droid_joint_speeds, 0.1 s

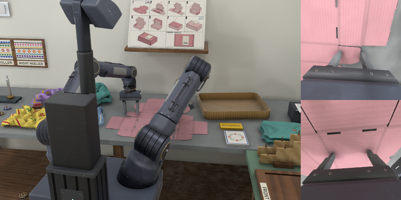R joints 14 39 15 89 -9 55 -90, 510 -170 17, -3 37 -93, -100 -8 0, 100. L joints -19 62 -5 53 -9 76 23, 589 33 19, -12 -7 -99, -5 100 -6, 57. Torso joints 388. Base. Camera -1016 -443 801, 90 21 -39, 22 -98 -1

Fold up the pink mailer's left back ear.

[0.00, 0.00, 0.00, 0.00, 0.00, 0.00, 0.00, 0.09, 0.04, -0.20, 0.16, 0.20, -0.11, -0.08, -0.64, 0.49, 0.000, 0.000, 0.000, 0.00]
